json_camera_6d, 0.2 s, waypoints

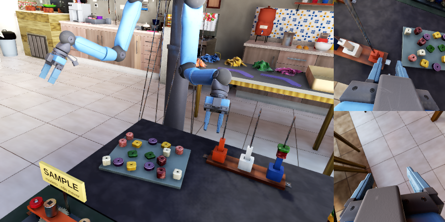R -592 -162 1055, -43 90 -5, -74 -33 58, 94. L 178 69 841, -24 94 -22, -95 -18 26, 39. Base. Camera 536, 6 -90 -43
{"right": {"position": [-0.592, -0.162, 1.055], "rotation": [-0.508, -0.286, -0.812, -0.745, -0.327, 0.581], "gripper": 0.094}, "left": {"position": [0.178, 0.069, 0.841], "rotation": [-0.201, -0.274, -0.941, -0.949, -0.183, 0.256], "gripper": 0.039}, "base": [0.000, 0.000, 0.000]}

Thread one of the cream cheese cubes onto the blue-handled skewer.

{"right": {"position": [-0.592, -0.162, 1.055], "rotation": [-0.512, -0.277, -0.813, -0.745, -0.328, 0.580], "gripper": 0.094}, "left": {"position": [0.111, 0.113, 0.788], "rotation": [-0.233, -0.278, -0.932, -0.934, -0.201, 0.294], "gripper": 0.039}, "base": [0.000, 0.000, 0.000]}
